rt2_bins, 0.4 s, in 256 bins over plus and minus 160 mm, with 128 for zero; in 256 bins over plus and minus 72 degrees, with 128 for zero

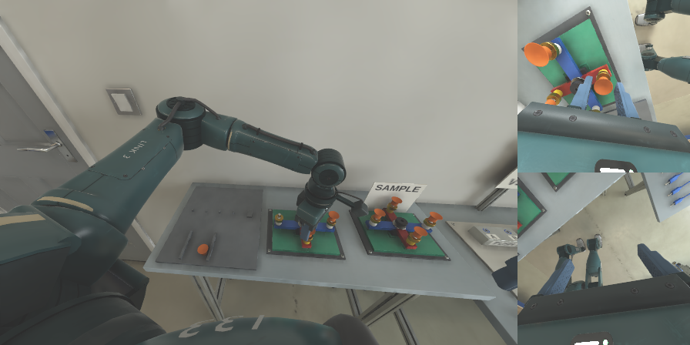R 331 -279 258, 0 0 -100, 0 -100 0, 110. L 420 28 95, -1 0 -100, -95 30 0, 39. Base. Camera 108 36 505, 72 33 -61, 42 -91 0

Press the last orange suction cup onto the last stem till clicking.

0 128 128 128 128 128 128 0 110 161 152 128 129 135 166 128 128 128
